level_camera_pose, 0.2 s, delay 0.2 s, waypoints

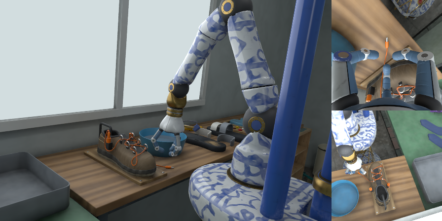R 41 372 1002, -7 100 0, -51 -3 -86, 32, tips 0 -28 133, 19 11 132, -19 11 133. Base. Camera 431, 2 20 98, 100 -9 0
R510593501493600500449497414032t500500500i500500500m500500500 B500500500

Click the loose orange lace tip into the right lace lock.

R510594501493600499449496414026t500505500i497498500m502498500 B499500500
